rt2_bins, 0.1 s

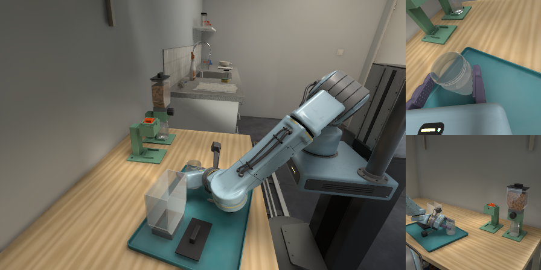R 535 283 896, 43 -83 -34, -89 -46 -2, 72. Camera 483 841 1291, 9 -90 -43, -99 -11 4

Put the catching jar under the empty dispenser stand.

0 128 128 128 128 128 128 74
